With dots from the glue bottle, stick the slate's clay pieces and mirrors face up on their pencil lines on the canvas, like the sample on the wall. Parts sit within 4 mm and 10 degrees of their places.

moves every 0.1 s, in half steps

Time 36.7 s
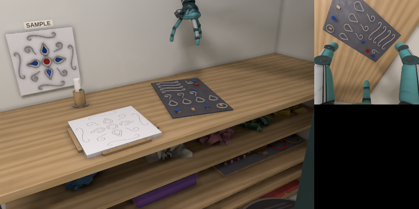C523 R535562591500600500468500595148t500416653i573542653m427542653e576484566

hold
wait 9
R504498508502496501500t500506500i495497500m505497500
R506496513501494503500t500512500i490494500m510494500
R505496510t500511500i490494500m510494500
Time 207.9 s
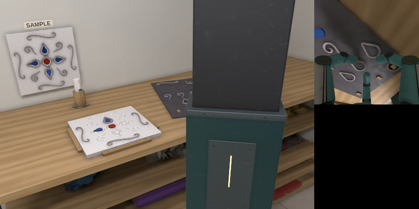C523 R555620559499600499533500405048t500468636i528516637m472516636e558583479

R539516527501526496500
R520516515501514498500
R508510507
hold
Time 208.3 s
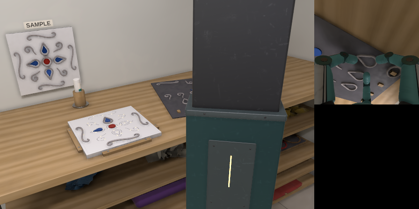C523 R559622562500600500523500403048t500468636i528516637m472516636e559583482

hold
hold
R500512500
R499522502
R499520502
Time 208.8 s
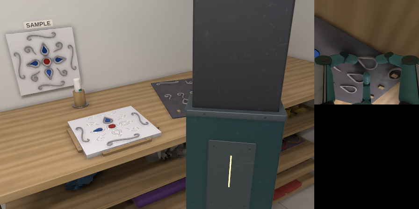C523 R559625562500600500523500403048t500468636i528516637m472516636e559583481

R500512500
hold
R500502500
hold
hold
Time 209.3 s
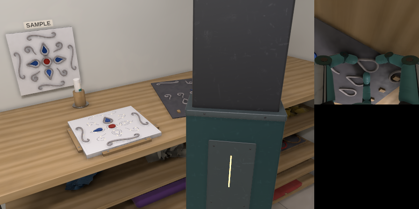C523 R559626562500600500524500403045t500469636i527515637m473515636e559583481

Rt500502500i497499500m502499500
Rt500504500i496497500m504498500
Rm504498500
Rt500499501i499500500m501500500
Rt500501499i495497498m505497498
Rt500503498i493496497m507496497
hold
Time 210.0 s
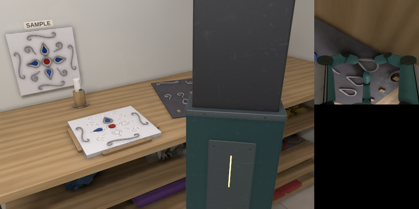C523 R559626562500600500524500403043t500469636i526515637m474515637e559583481

hold
R500488500
R497474497
R479466487500492500500
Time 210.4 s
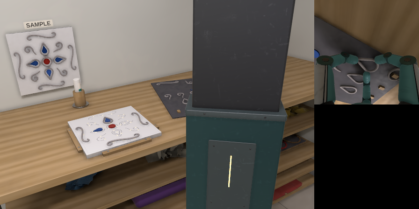C523 R559624562500600500524500403043t500470636i526515637m474515637e559583481

R456464473500480500500
R428474456500468500500
R405486442500458500500
R395496435500450500500
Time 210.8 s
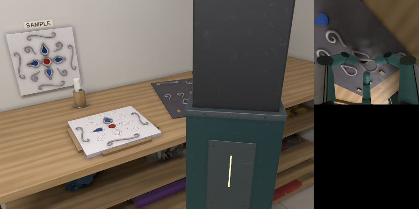C523 R544618553501600500545500411043t500470636i526515637m474515637e558583476

R394500432500446500500
R392500432499444502500
R390500431497444501500
R389502433497442501500
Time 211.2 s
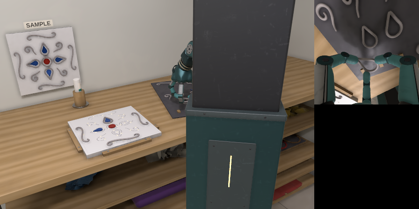C523 R521618539501600501577499436043t500470636i526515637m474515637e558584470

R389502433497442501500
R389500433499442502500
R388500430499442504500
R390502431497446503500
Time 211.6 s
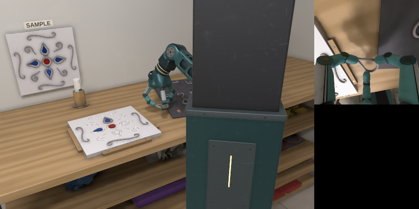C523 R497618524501600501597499475043t500470636i526515637m474515637e555583473

R387500432497448501500
R387500432499450502500
R387500432499454502500
R387500432497456501500
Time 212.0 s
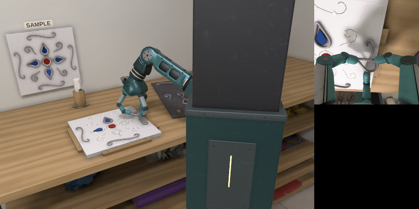C523 R473618509501600501599499512043t500470636i526515637m474515637e543582478

R389500433497458501500
R391500433497462501500
R398502438499468502500
R413506449499474502500
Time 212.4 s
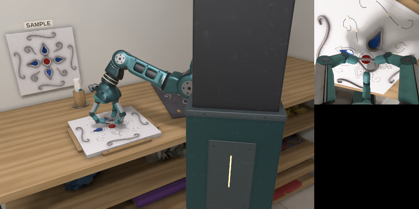C523 R450619495501600501592499540043t500470636i526515637m474515637e526576480

R433510460499480502500
R457514476499488502500
R478516489499494502500
R493510496
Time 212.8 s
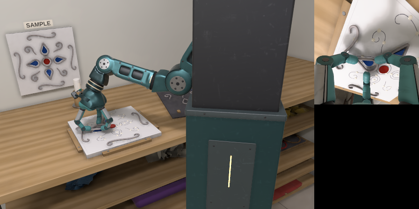C523 R439622489501600501587499549043t500470636i526515637m474515637e517572480

hold
R500500500
hold
hold
R499504502
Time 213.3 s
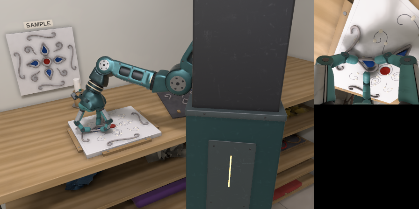C523 R439622489501600501587499549043t500470636i526515637m474515637e518573480

R501510503497498501500
R502512501
R502510501
hold
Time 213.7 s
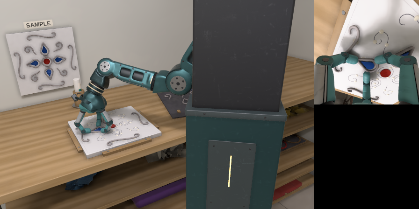C523 R439624489500600500587500550043t500470636i526515637m474515637e518573480

hold
hold
R500502500
R500500500
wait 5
R501498498
hold
hold
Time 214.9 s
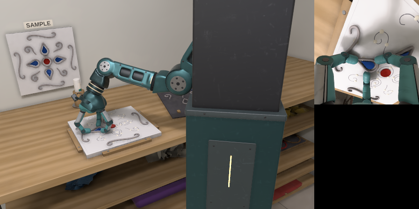C523 R439624489500600500587500550044t500469637i526515637m474515637e518573480

hold
hold
Rt500501499i497498498m503498498
Rt500500501i499500500m501500500
Rt500499500i501501500m499501500
Rt500498500i502501500m498501500
Rt500497501i502501500m497502500
Ri503502500m497502501
Ri502501501m498501501
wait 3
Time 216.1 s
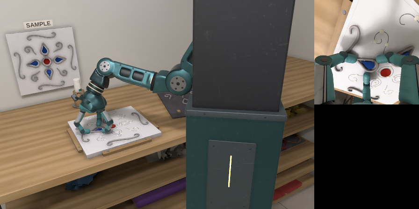C523 R439624489500600500587500550051t500466638i529517638m471517638e518573480

R500494500
R500482500
R499478502
hold
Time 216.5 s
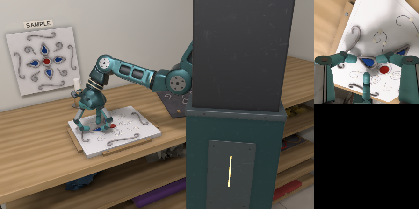C523 R439620489500600500587500550051t500466638i529517638m471517638e517573481

hold
hold
R508498507500502500500t500504498i498499498m503498498
R520498517500506500500t500506499i496497498m505497498
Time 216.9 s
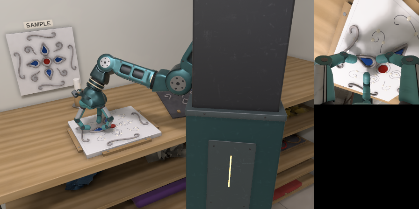C523 R440620490500600500587500549048t500468637i528516637m472516637e518573481

R534498530500512500500t500505499
R547496544500518500500t500502500i497498500
R564496561500524500500i498499500
R578494571501530498500t500501500i499500500
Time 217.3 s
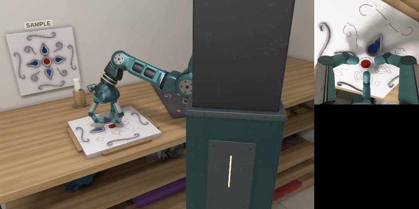C523 R452619501500600499594501535040t500472636i525514637m476514636e526576482

R584496578501534498500t500501500
R587498581500538500500
R587500581503538499500
R587500583503540499500
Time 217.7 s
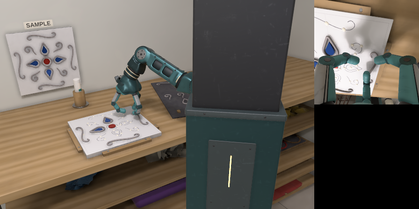C523 R471619518500600500600500507039t500473636i525514637m476514636e539580482

R587500583501542498500
R587500583501542498500
R587500583501542498500
R587500581501544498500
